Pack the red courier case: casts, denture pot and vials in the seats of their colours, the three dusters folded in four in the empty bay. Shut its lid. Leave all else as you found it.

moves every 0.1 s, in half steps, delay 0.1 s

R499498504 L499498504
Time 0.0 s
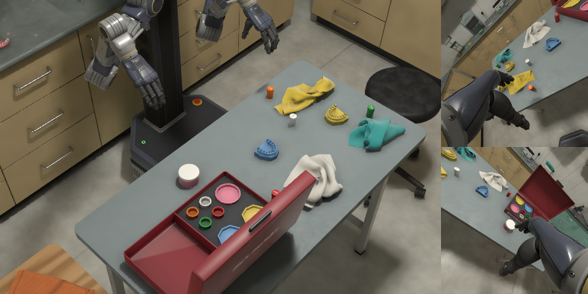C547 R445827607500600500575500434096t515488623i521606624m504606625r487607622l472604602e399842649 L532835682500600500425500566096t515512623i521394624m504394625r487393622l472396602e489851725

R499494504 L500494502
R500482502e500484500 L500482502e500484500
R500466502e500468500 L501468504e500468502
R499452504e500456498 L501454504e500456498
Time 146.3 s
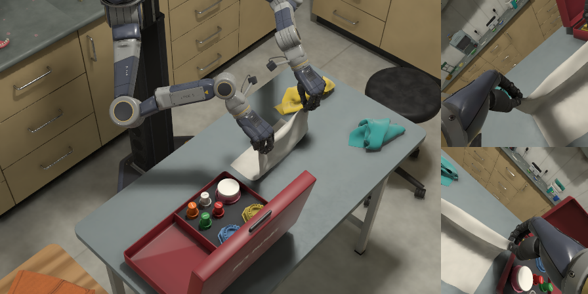C547 R534847567505600497582494443000t517544622i524557625m506554624r490543556l478542551e433816575 L574847612504600496433506574000t515462625i526453625m508450626r490457556l478458551e557813713

R538550467502500506500 L538548467504500505500
R532540472504500505500e534486494 L533540474505498503500
R524528479504500505500 L524530479505498503500
R512514489 L511514488
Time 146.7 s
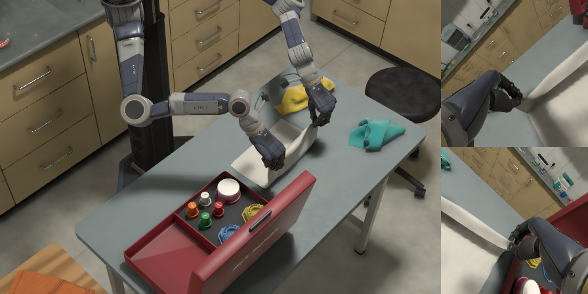C547 R542857560501600499582499443000t517544622i524557625m506554624r490543556l478542551e440814575 L582857605501600500432500573000t515462625i526453625m508450626r490457556l478458551e558811705

hold
R497498503
hold
hold
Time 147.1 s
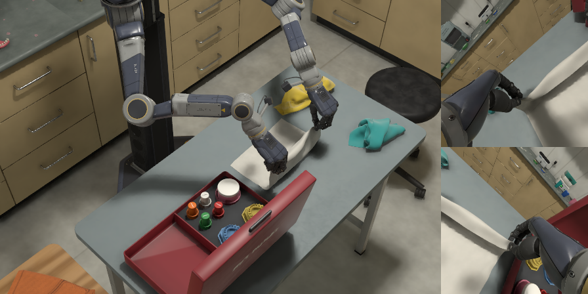C547 R543858559500600500582500443000t517544622i524557625m506554624r490543556l478542551e442813574 L582858604500600501432500573000t515462625i526453625m508450626r490457556l478458551e558811703

hold
L501500502
R498500501 L501500502
hold
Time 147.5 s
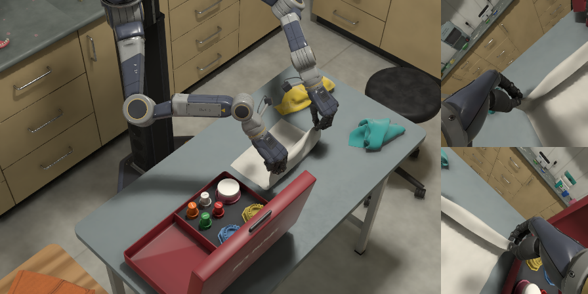C547 R543858559500600500582500443000t517544622i524557625m506554624r490543556l478542551e442813574 L583859604500600501432500573000t515462625i526453625m508450626r490457556l478458551e558811703

hold
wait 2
R489494509500502500500 L486494512
R479492521 L474492522500498500500
R470490529500502500500 L464490532500496500500
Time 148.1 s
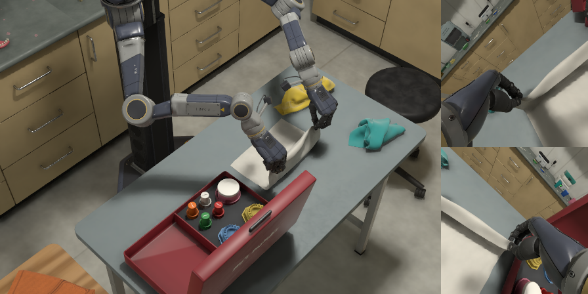C547 R542858560500600500581500442000t517544622i524557625m506554624r490543556l478542551e442813575 L581858606500600500432500573000t515462625i526453625m508450626r490457556l478458551e558811704

R464492532 L459492536500494500500e493514528
R461502532500502500500 L459502536e490514528
R461514532 L461514534501498502500e484520527
R462520533 L461520534e480524528
